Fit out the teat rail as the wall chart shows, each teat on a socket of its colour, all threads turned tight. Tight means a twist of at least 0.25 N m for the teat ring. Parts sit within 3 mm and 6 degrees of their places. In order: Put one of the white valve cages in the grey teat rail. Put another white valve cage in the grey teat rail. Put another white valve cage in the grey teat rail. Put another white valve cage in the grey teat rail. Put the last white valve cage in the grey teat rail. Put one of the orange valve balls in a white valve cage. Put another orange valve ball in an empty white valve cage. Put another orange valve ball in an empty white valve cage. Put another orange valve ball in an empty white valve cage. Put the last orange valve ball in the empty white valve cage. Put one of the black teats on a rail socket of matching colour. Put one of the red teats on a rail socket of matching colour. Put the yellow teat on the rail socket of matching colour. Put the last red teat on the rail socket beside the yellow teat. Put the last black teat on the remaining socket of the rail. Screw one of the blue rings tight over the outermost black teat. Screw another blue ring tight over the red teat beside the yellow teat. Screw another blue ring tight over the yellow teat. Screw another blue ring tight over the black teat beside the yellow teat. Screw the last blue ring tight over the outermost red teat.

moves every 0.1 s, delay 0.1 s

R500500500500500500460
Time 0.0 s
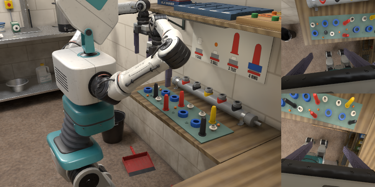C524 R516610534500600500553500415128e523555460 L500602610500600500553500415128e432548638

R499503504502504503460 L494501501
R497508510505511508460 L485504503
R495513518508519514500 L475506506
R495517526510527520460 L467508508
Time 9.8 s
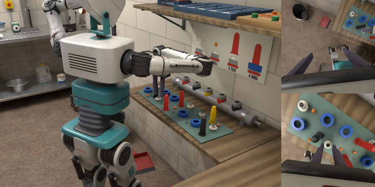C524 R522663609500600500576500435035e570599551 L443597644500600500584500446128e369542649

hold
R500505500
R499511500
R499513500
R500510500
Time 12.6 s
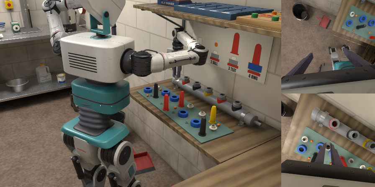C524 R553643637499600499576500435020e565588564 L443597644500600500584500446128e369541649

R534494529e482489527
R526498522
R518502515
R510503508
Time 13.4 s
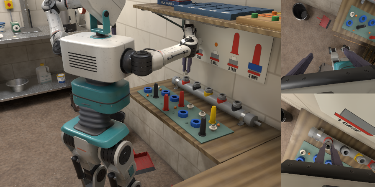C524 R569641651500600500576500435020e556583577 L443597644500600500584500446128e369541649

R501514500500502500500
R500516500500508500500
R500513500500514500500
R500511500500518500500
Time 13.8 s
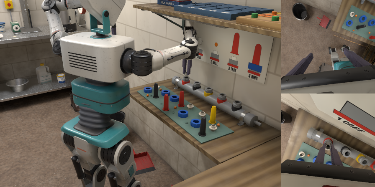C524 R570646651500600500573500431020e556586577 L443597644500600500584500446128e369541649

R500509500500517500500
R500506500500510500500
hold
hold
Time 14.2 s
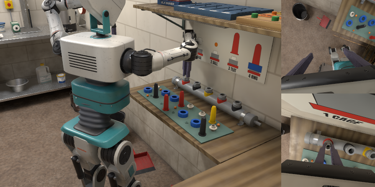C524 R570650651501600500556500417020e556588577 L443597644500600500584500446128e369541649

R500500500500500500515
hold
hold
hold
hold
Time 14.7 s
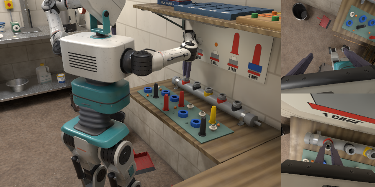C524 R570650651501600500555500417021e556588577 L443597644500600500584500446128e369541649

hold
R498500499500501500500
R489500495500506500500
R478500489500511500500
R466501484500515500500e514505480
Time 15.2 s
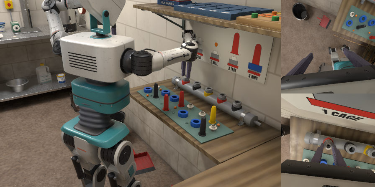C524 R568650650501600500552500415035e557588576 L443597644500600500584500446128e369541649

R456502482500518501500e512504483
R450504484500520501500
R448506490500521501500
R450510502499520501500
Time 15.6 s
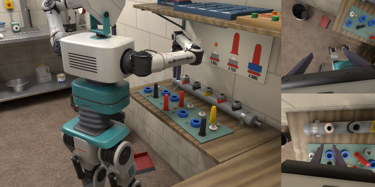C524 R550651643501600500529500404035e562591569 L443596644500600500584500446128e369541649

R454513514499520501500
R460517525500520501500
R466519531500518501500e473505530
R476519526500514500500e476505524
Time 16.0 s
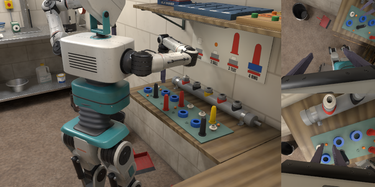C524 R530656647500600500498500400035e555595577 L443597644500600500584500446128e369541649

R485515517501510500500
R494510508501506500500
R499503502
R500500500
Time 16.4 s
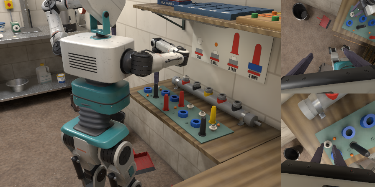C524 R522663655500600500482500402035e547597585 L443597644500600500584500446128e369541649

hold
R500501500
R501505500
R501510501
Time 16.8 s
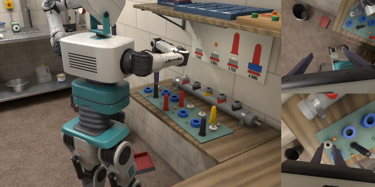C524 R522663655500600500482500402035e548597585 L443597644500600500584500446128e369541649

R501512501
R500511500
R500506500
hold
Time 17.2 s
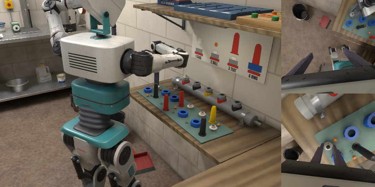C524 R522668655500600500482500402035e547600585 L443597644500600500584500446128e369541649

hold
R500500500500500500480
hold
hold
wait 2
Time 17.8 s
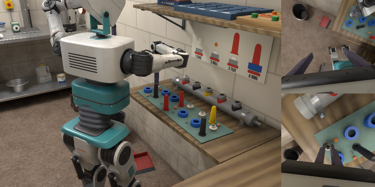C524 R522668655500600500482500402020e547600585 L443597644500600500584500446128e369541649

hold
R500498500
R501489499
R504477498
R513467494
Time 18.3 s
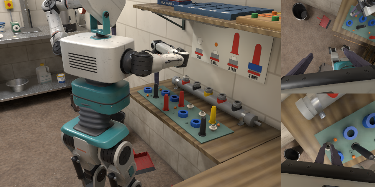C524 R523665655500600500482500402020e547599584 L443597644500600500584500446128e369541649

R522462490
R531465485e518482484
R537472481e520484480
R542479479e520488478
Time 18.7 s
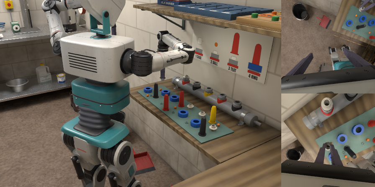C524 R534650650500600501482501402020e554592580 L443596644500600500584500446128e369541649

R544484479e519492475
R546488478e517495476
R546491478e515496477
R547493478e514494477
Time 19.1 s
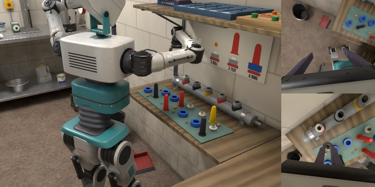C524 R554643641500600500482500402020e562588569 L443596644500600500584500446128e369541649

R547494478
R546495478
R543496479
R534500484
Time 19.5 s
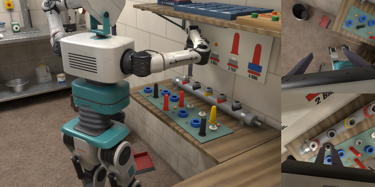C524 R574641632500600500482500402020e568586559 L443597644500600500584500446128e369541649

R523504489
R511504495
R503501498
hold
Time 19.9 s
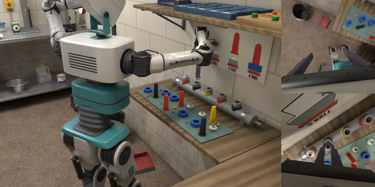C524 R583641628500600500482500402020e570587555 L443597644500600500584500446128e369541649

hold
R500508501
R500515501500499500500
R500515501500492500500
